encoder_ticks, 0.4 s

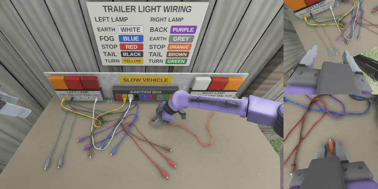R joints 97 41 64 100 -52 -51 -34, 497 -66 25, -1 50 -87, 100 2 0, 30. L joints 152 102 67 122 -26 -135 45, 376 405 302, 32 -20 -93, -54 -84 0, 80. Torso joints 744. Base. Head 0 46. Camera 131 1 620, 69 1 -72, 1 -100 0
3147,2512,2771,3182,1461,1464,1663,30,3774,3208,2813,3431,1758,516,2557,80,744,0,0,2048,2053,2575

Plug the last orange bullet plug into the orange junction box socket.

3137,2506,2772,3175,1455,1469,1661,0,3774,3208,2814,3430,1758,516,2557,80,744,0,0,2048,2053,2575
